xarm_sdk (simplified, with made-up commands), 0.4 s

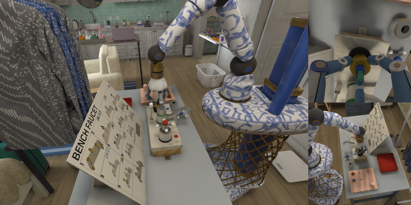R 471 85 98, -1 0 -100, -98 22 1, 34, tips 0 -24 145, 22 13 146, -22 13 145. Base. Camera 446 729 536, 6 -83 -56, -100 -4 -4
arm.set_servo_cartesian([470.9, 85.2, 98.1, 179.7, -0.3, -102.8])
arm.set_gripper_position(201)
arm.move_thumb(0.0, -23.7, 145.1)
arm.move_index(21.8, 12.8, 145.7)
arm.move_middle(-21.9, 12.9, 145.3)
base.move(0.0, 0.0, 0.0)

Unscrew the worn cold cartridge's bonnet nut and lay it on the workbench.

arm.set_servo_cartesian([469.0, 86.7, 99.8, 179.4, 0.1, -64.3])
arm.set_gripper_position(111)
arm.move_thumb(0.0, 0.1, 132.2)
arm.move_index(-12.0, -4.3, 123.0)
arm.move_middle(10.6, -3.9, 123.4)
base.move(0.1, -0.1, 0.0)
